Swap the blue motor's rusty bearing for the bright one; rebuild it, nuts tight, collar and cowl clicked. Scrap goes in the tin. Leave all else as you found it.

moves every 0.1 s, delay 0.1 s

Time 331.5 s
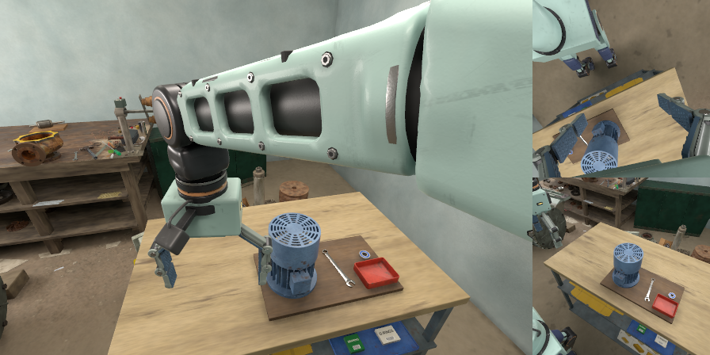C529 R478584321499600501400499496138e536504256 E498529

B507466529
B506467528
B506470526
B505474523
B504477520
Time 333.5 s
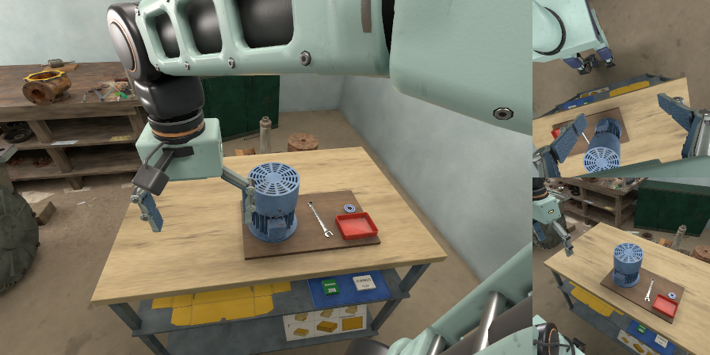C540 R471580321499600500401499489138e534501260 E494540

hold
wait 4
Re504500504
hold
Re506500506
hold
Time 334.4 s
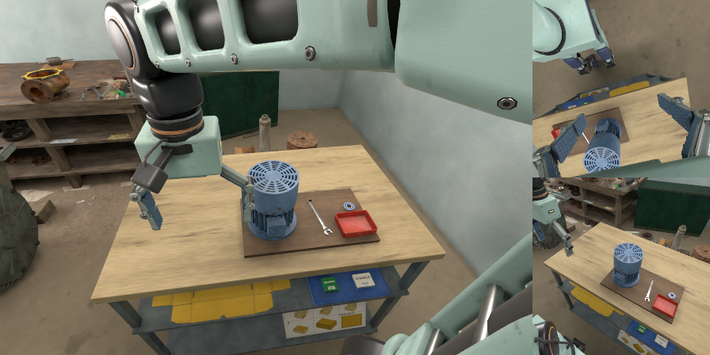C540 R471580321499600500401499489138e536501262 E493540

Re507501507
hold
Re507501507
Re508501508
Re507501508
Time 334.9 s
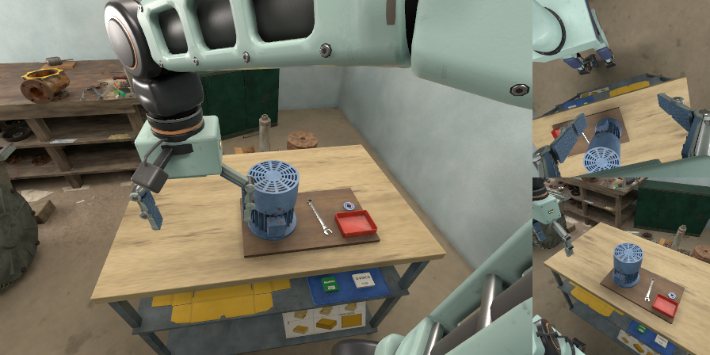C540 R471580321499600500401499488138e539501266 E493540

Re506501508
R497503507
R493507517
R487514529
R482519539
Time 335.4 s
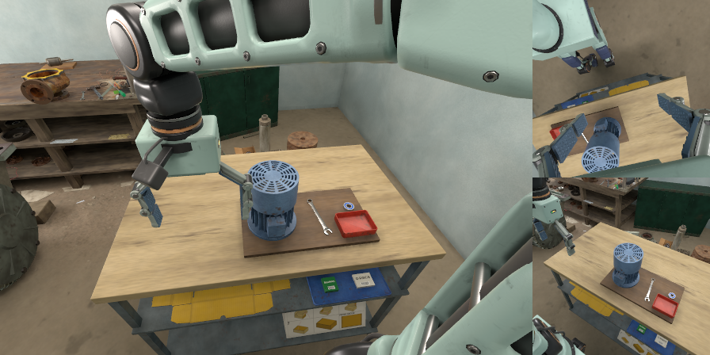C540 R469582326499600500401499488138e531501268 E493540

R480521544
R481522546501500500500
R484521543503498496500e439515513
R487521540506496490470
R494523531511493482500
